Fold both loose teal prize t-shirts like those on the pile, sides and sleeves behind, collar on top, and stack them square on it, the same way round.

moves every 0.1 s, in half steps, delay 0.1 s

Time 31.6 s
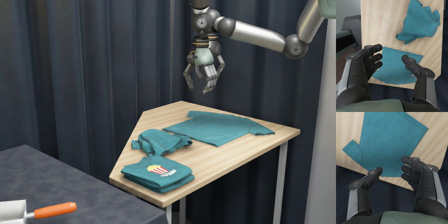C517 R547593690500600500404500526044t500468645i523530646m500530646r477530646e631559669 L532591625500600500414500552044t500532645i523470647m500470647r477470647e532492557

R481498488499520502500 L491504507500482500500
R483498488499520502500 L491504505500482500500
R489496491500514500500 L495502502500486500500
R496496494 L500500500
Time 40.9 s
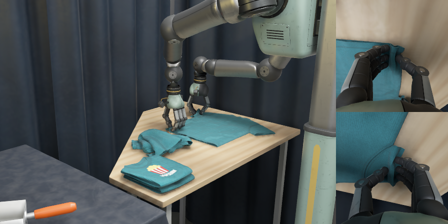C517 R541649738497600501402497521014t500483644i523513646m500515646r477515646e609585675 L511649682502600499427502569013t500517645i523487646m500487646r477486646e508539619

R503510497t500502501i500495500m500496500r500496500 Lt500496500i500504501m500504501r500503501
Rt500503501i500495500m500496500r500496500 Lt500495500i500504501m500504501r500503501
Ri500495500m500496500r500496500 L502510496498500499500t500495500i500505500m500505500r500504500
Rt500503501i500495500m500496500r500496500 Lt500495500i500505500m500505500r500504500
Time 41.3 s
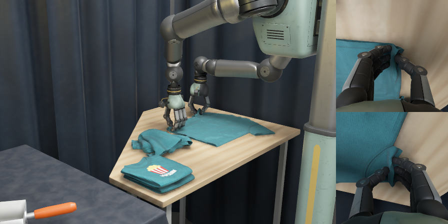C517 R542649738497600501402497521007t500486644i523508647m500511646r477511646e609585675 L512649681502600498427503569005t500514645i523492647m500491647r477490646e508539620

Rt500498501i500495500m500496500r500496500 Lt500495500i500505500m500505500r500504500
Ri500495500m500496500r500496500 L499510497t500495500i500505500m500501500r500504501
Ri500495500m500495500r500496500 Lt500494500i500505500r500504501
Rm500495500r500496500 Lt500499499m500500499r500505500
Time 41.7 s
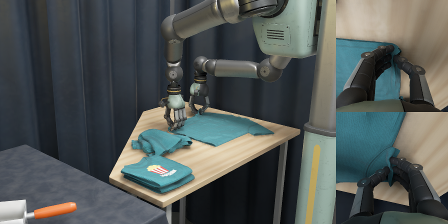C517 R541648738497600501402496521004t500486644i523503647m500508647r477506646e609585675 L511649681502600498427503569002t500511646i523497647m500492647r477494647e508539620

Rm500495500r500496500 Lr500506500
Rm500494500r500495501 Lt500490496i500504498m500506498r500504498
Rt500507498i500495498m500495498r500497499 Lt500480490i500509495m500511496r500508496
Rt500518492i500490495m500490495r500492495 Lt500471483i500513492m500516493r500511493
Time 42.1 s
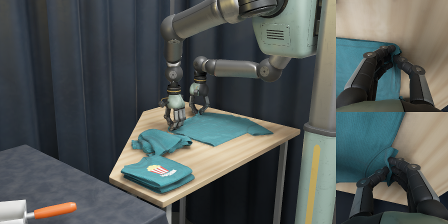C517 R541648738496600502402496521002t500485645i523501647m500505647r477503647e609585675 L512649681502600498428503569001t500511645i523499646m500492646r477498646e508539620

Rt500527485i500485492m500485492r500488492 Lt500472483r500511494
Rt500527486m500484492 Li500507496
Rt500525486r500493497 Li500503499r500506497
Rr500497499
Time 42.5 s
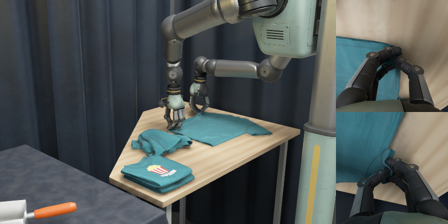C517 R541649738496600501402496521000t500489644i523494644m500506647r477492640e609585675 L511649682502600498427503569000t500508644i523511639m500490646r477504643e508539620

hold
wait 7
R504496495498506499500 L499502497
R507482494499512497500 L496494500501500503500
R507468494499514497500 L496486500505498504500
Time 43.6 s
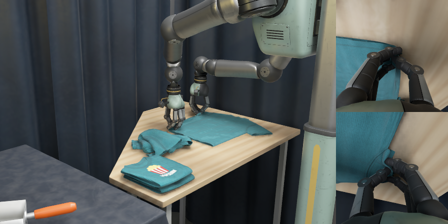C517 R542648737497600501403497524000t500490643i523494644m500508647r477491641e610585675 L511649682502600498428503569000t500506644i523512640m500489647r477504643e508538620

R508460491499516497500 L496480500505498504500t500477485
R511458485499518497500 L496476498505500504500
R513458484499520497500m500480491 L499476497506500507500m500521491
R519464482500524500500 L501476498506500507500
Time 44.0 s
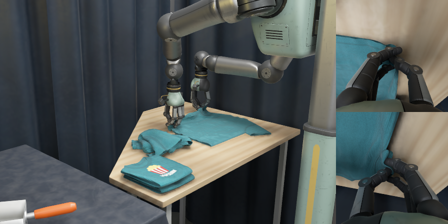C517 R544640735499600501407499536000t500491643i523493643m500509648r477490640e612586674 L510645683499600501427498569000t500503643i523512640m500487648r477504643e504536617

R522468479501528503500 L502476496506500507500
R526472474503528503500i500493496 L506480492506500507500
R531474470503526503500 L510482487507500505500
R530480467501524503500 L511484485505500504500t500479487
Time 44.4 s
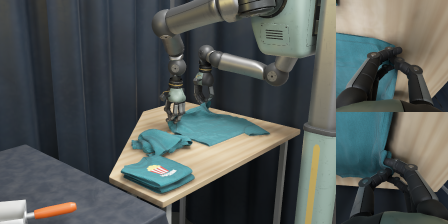C517 R548633731497600503416496554000t500492643i523492643m500509648r477490640e620590671 L511640682494600506428491568000t500503642i523512640m500487648r477504643e499533613

R528484471501522503500t500521488 L512486483504500506500
R526488474501518503500 L513490486505500504500
R523492477501514503500 L513492486503500503500
R515496485 L508494491m500522491
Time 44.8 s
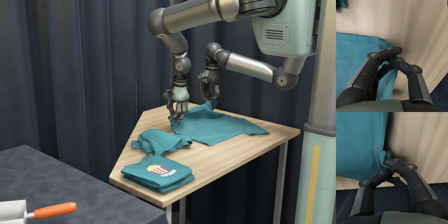C517 R554630724495600504426493566000t500492642i523492643m500509648r477490640e627592668 L513638679490599509428487568000t500503642i523512640m500487648r477504643e497532610

R507498494500504500500
hold
Rm500478490
hold
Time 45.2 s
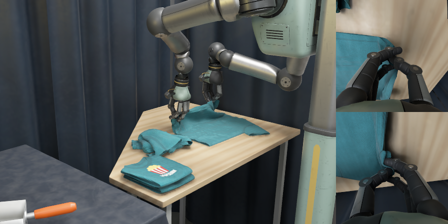C517 R555630723495600505428493569000t500493642i523492643m500510649r477490640e628592668 L514637679490599509428486568000t500502642i523512640m500487648r477504643e497532610

hold
R509502489502506501500 L505500493502500501500
R520504480501512503500 L507504490
R526508476501518503500 L510506487502500501500
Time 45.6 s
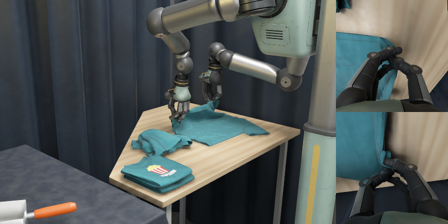C517 R557630722495600505430492571000t500493642i523492643m500510649r477490640e631593667 L514637678489599510428485568000t500502642i523512640m500487648r477504643e496533610

R526512474501520503500 L512506488503500503500
R528516471500524504500 L510510487
R531518470500526504500 L511512485501500503500
R529524473500526504500 L510514487
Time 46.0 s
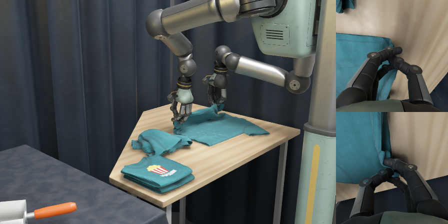C517 R562634716493599507443490582000t500493642i523492643m500510649r477490640e639595662 L516640676488599511428483568000t500502642i523512640m500486648r477504643e496534608

R526528474500526504500 L510514487502500501500
R521528476500524504500 L508514491r500506497
R520530480500522504500 L506514492m500523490
R515528485501518503500 L505512493
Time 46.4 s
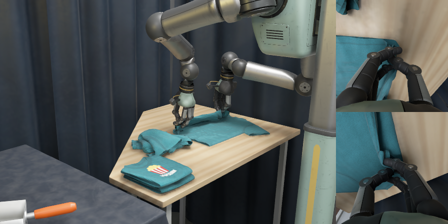C517 R567640711491599509460488591000t500493642i523491643m500510649r477490640e645596656 L518643673487598512429482568000t500500642i523512640m500486649r477504643e496537607

R512524488499514502500 L505510493i500501500
R508512492499508502500 L504506495
L501502498
R501500498
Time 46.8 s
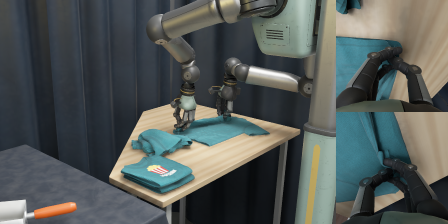C517 R569644709490599509469488594000t500494642i523491643m500510649r477490640e646596653 L519645673487598512429482568000t500500642i523512640m500486649r477504643e496538607

hold
hold
hold
R501496498
R497482503501496498500 L498490499
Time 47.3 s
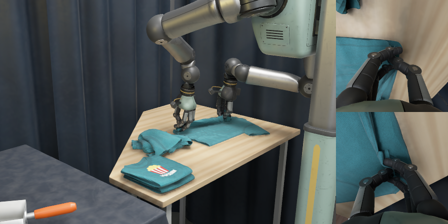C517 R569644709490599509468488594000t500494642i523491643m500510649r477490640e646596653 L519645673487598512429482568000t500500642i523513640m500486649r477504643e496538607

R493468506499490497500 L497482501498500499500e499482508
R491460511497486497500 L496480505497500497500e499482508
R487460514498486495500e482494542 L495480507
R482464516498484495500e473494543 L491484505497498497500
